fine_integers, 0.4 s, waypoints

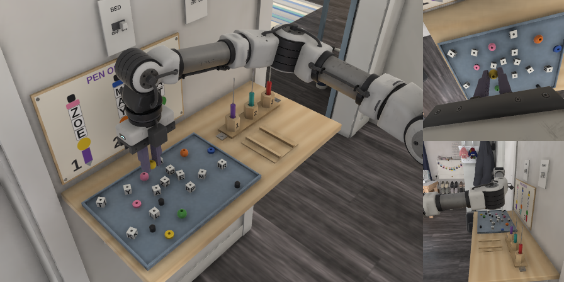R 683 325 90, 1 0 -100, -1 -100 0, 19. Camera 170 684 670, 52 -56 -65, -73 -68 -1
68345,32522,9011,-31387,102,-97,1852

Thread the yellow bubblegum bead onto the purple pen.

69012,21776,12923,-31446,-181,6,22
